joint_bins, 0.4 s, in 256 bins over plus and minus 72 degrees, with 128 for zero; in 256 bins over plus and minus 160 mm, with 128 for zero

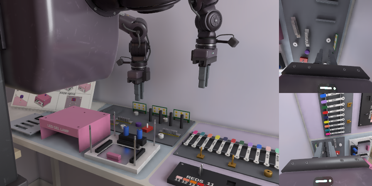R joints 110 26 -119 83 -73 20 55, 555 -158 189, 0 0 -100, -100 0 0, 18. L joints 99 17 -122 73 -62 14 62, 575 119 89, 4 0 -100, 100 7 4, 18. Torso joints 740. Base. Camera -236 -415 375, 81 53 -27, 55 -83 1

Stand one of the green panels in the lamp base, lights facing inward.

128 128 128 128 128 128 128 42 124 125 124 110 130 135 116 41 128 128 128 128
